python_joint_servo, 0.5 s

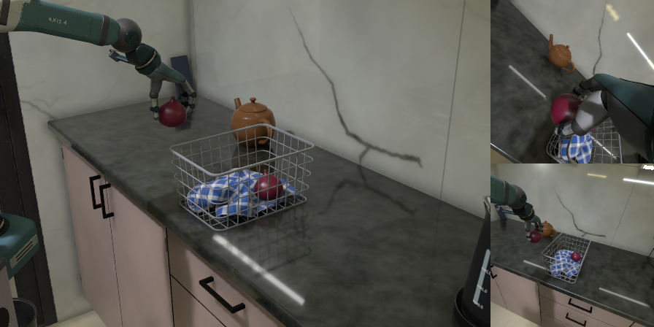R joints 43 1 108 34 0, 438 -333 214, 0 0 -100, 73 -68 0, 67, tips 15 7 125, 21 88 126, 4 89 126. Torso joints 528. Camera -939 -776 674, 91 17 -39, 18 -98 -2
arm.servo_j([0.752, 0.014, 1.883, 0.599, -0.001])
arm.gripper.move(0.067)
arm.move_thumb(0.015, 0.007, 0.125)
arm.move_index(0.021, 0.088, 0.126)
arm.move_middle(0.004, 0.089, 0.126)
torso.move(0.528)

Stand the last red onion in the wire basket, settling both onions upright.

arm.servo_j([0.945, 0.147, 1.692, 0.662, 0.000])
arm.gripper.move(0.052)
arm.move_thumb(0.016, 0.018, 0.124)
arm.move_index(0.021, 0.081, 0.126)
arm.move_middle(0.004, 0.084, 0.125)
